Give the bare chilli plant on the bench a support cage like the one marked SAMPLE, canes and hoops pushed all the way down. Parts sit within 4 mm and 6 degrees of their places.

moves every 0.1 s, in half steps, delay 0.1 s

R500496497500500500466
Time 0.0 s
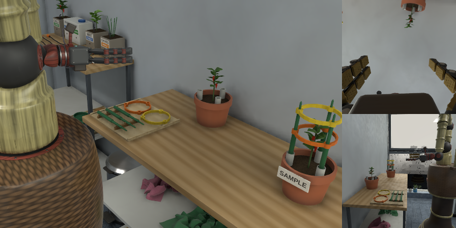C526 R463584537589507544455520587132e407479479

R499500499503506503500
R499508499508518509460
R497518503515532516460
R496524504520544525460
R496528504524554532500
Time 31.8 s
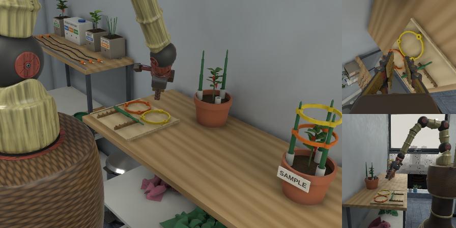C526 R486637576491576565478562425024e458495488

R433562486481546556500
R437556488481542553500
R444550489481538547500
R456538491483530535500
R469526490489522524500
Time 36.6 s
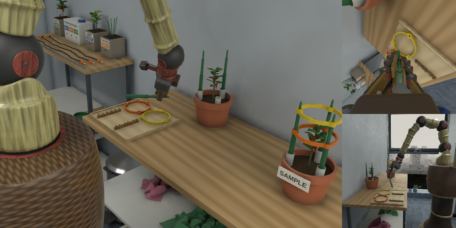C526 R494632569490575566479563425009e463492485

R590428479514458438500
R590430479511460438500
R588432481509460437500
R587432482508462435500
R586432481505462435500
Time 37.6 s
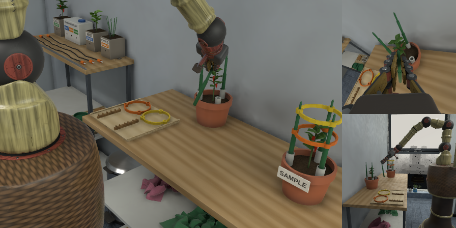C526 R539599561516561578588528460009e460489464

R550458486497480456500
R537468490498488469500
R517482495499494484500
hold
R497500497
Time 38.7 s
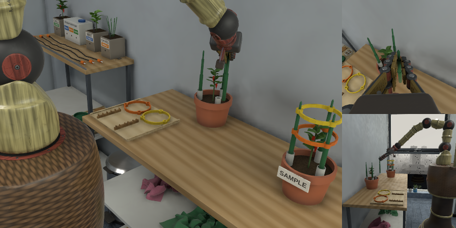C526 R549591562522557580596501473009e461492463

R486506565
R487506556
R491502541
R498508521
R500514508
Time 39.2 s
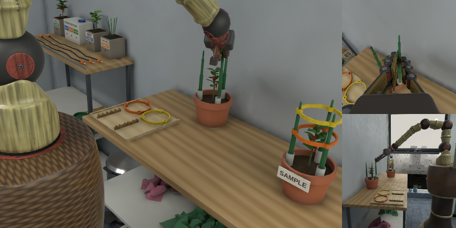C526 R547594575522556579596499473009e461495469

R500524500
R497526497
R499530496
R497542494
R497552494
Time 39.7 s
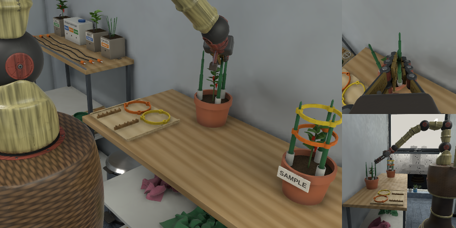C526 R547599576523555580596499473009e463500471

R497556494
R495552494
R492544491
R492532491
hold
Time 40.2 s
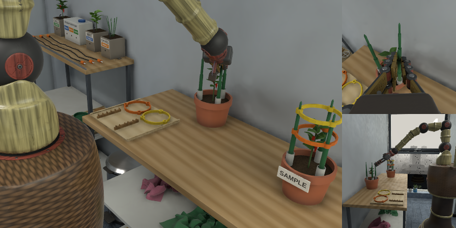C526 R547606576523554581596499473009e464505471

hold
hold
R497512494
R500500497494500503515
R500498497
hold
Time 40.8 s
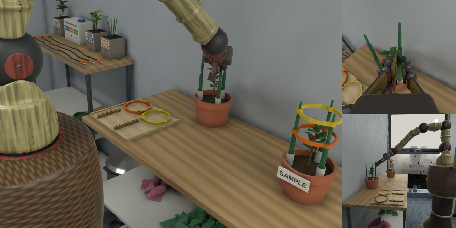C526 R547606576522555580596500474009e465504472

hold
hold
hold
R499492493
R494480479
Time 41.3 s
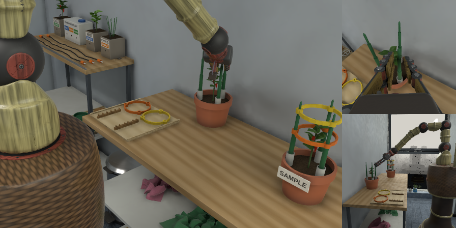C526 R547606576522556580596499473024e464503471

R486466458
R465458442499494501500
R444468440495488507505
R419502471491476511500
R401542508487466515500
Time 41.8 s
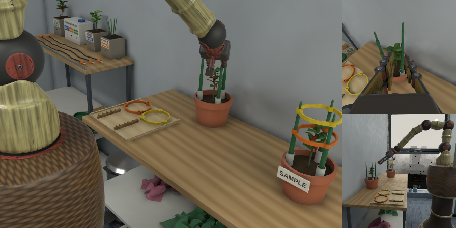C526 R539599565517558580598501478024e458494464

R393568534482460516500
R394570541480458513500
R395568546477456510500
R398566549474456508500
R403566554470458503500
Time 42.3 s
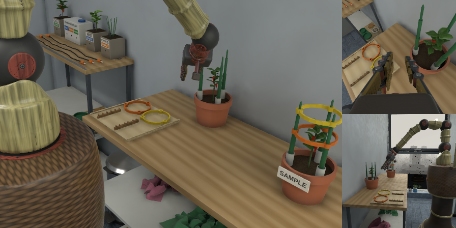C526 R513616574484571568599511512029e464498478

R411568560469458499500
R421568568469460493500
R425568572468460489500
R432566580467464482500
R440564583467466476500
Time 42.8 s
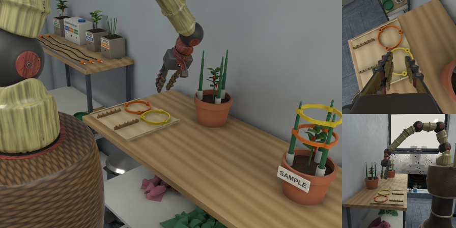C526 R492634592469588535589515543029e463510504

R447564587470470471500
R454562589473472468500
R463556586477476467500
R473548580483480467500
R482536563488486473500
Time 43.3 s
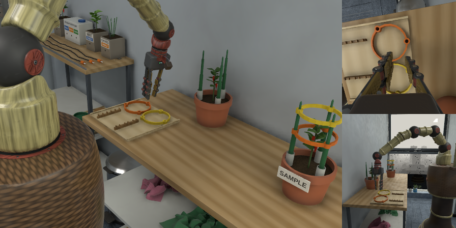C526 R480651615488599505579506561029e452531529

R487524542494490481500
R495508518499494490500
hold
hold
hold
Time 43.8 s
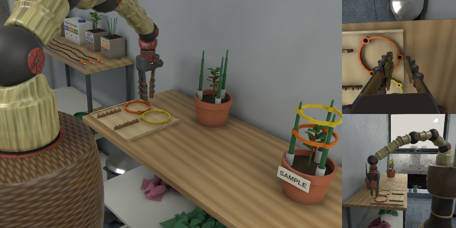C526 R478656623500600500575500566029e448538534

R503510500
R504522502
R504530499
R500524497
R499514496
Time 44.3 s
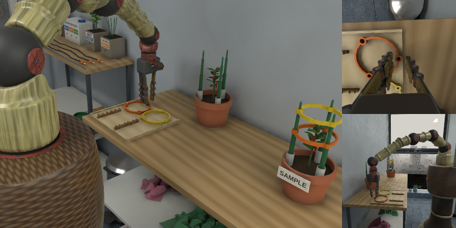C526 R478661624500600500575500566029e449543535

R499506496
hold
hold
R499496496500502500471
hold
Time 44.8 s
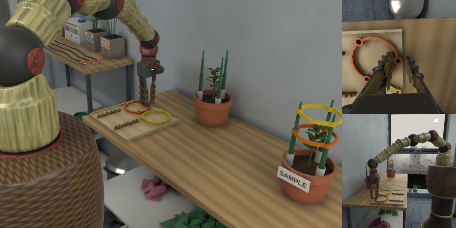C526 R478663624500600500575500566029e449544535

R499496496500500500500
hold
hold
hold
hold
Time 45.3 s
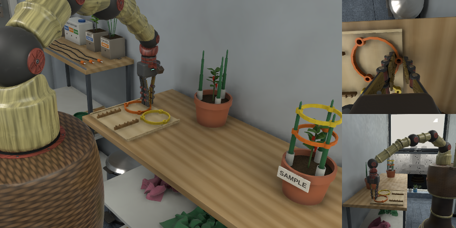C526 R478663624500600500575500566018e449544535

hold
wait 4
R499494496
R499492496
hold
hold
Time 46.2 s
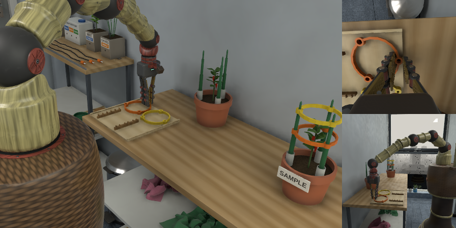C526 R478663624500600500575500566017e449543535

hold
R499476496
R502452493500504500500
R515422484500514500500
R528408469500526503500
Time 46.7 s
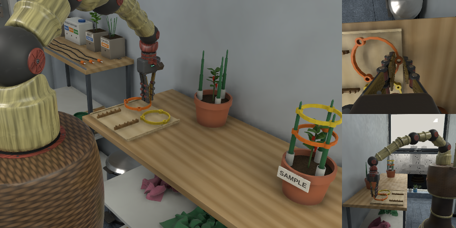C526 R479655623500600500578500563017e449537533

R543400455498540504500
R553400443497550506500
R555402436498556504500
R553400434498556504500
R551398431498554504500
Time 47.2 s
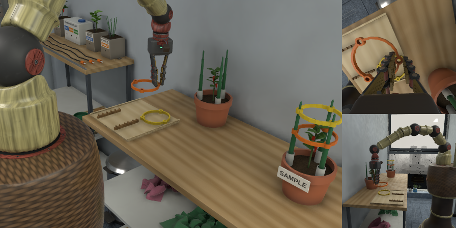C526 R492631609497600501597503525017e455514522

R549396433498552504500
R549398433498554504500
R549400433500554506500
R553400434500556506500
R559400434500556506500
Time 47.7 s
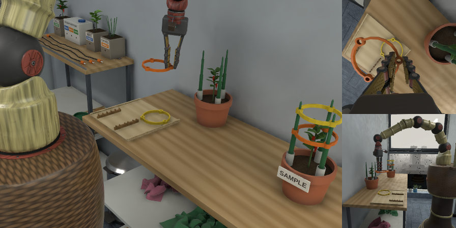C526 R505606593494600504597507478017e458495506

R563404436500560506500
R572410439501564504500
R583420445503568506500
R592432455503570506500
R604456469504570507500
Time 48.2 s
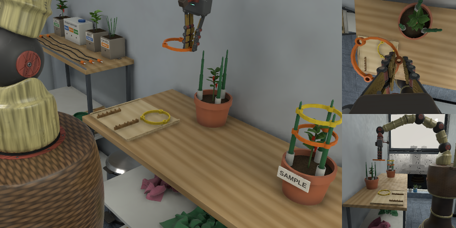C526 R524584579493599510569512429017e464486494

R611480484505570506500
R609506500505562506500
R596520512506552503500
R573526514504538502500
R548518510506526500500
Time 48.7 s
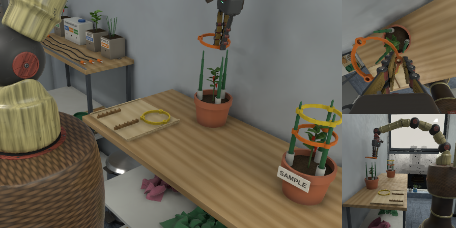C526 R548585579494598516528517406017e477494495

R523508504504512499500
hold
hold
hold
R500498497500500500500
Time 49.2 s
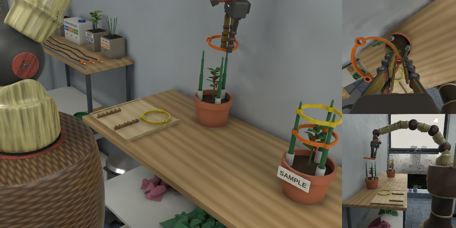C526 R553587581496598519520519404017e480498496

hold
R493498493
R484504485
R477510481
R479516481500498500500
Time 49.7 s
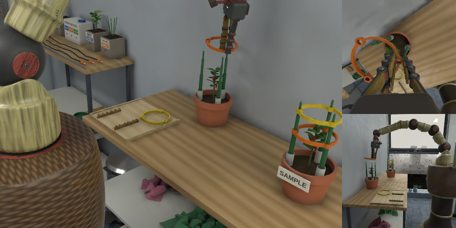C526 R550589579496598519520519404017e478496495

R488518487
R493522493
R497524494
R497522494
R496518493
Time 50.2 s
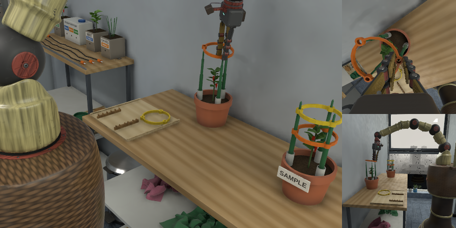C526 R549594578496598519521519404017e478496495

R497518494
hold
hold
hold
R499508496493500498500
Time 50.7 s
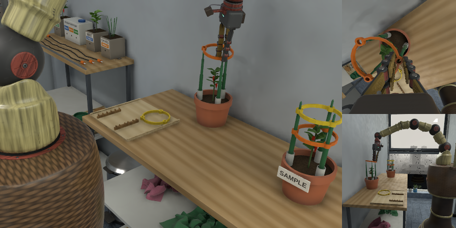C526 R549595578496598519521519404017e478497495

R500508497489500497500
R499508499482500495500
R497508500477500496500
R496506501479500495500
R496506501483500497500
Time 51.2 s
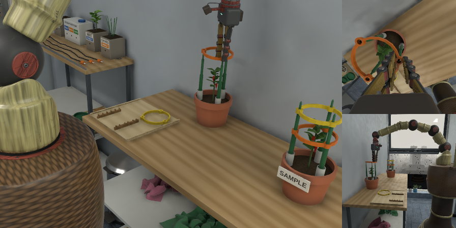C526 R549595579499600505522505402017e478501501

R494508503482498495500
R494508505476498495500
R493510507473498495500
R494512505475498496500
R496514501480502496500
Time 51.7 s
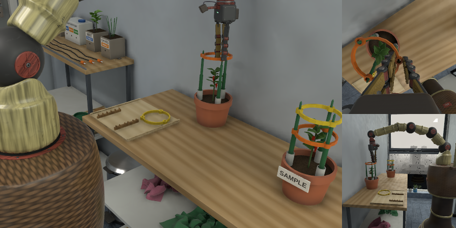C526 R548596581504599485523485404017e479510511

R496514498486504497500
R497514497
R497512497500502500500
R499512493
R497512491503500500500
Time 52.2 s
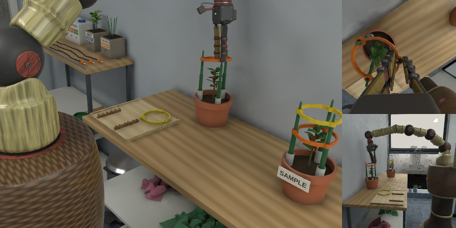C526 R548597581505598479520479404017e479515514

R499514490
R499514487501498501500
R499516487503500503500
R499516487504500502500
R499514490
